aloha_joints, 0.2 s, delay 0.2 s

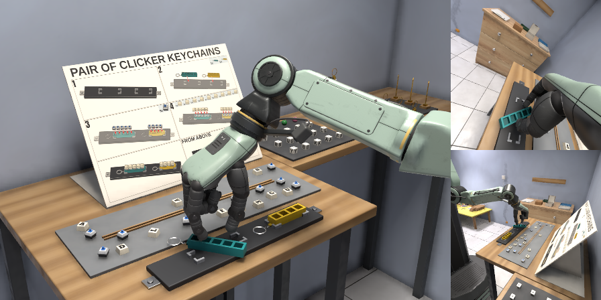R joints -23 9 95 31 -84 -58, 477 293 55, -1 -2 -100, 12 99 -2, 18, tips 19 30 149, 20 82 150, 8 53 89, -14 49 80. Torso joints 727. Base. Camera -148 647 486, 80 -47 -38, -51 -86 0
[-0.404, 0.150, 1.652, 0.540, -1.474, -1.007, 0.16, 0.019, 0.030, 0.149, 0.020, 0.082, 0.150, 0.008, 0.053, 0.089, -0.014, 0.049, 0.080, 0.727, 0.000, 0.000, 0.000]

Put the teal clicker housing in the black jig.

[-0.502, 0.016, 1.809, 0.250, -1.235, -0.418, 0.15, 0.019, 0.030, 0.149, 0.020, 0.081, 0.150, 0.008, 0.052, 0.090, -0.014, 0.049, 0.080, 0.727, 0.000, 0.000, 0.000]
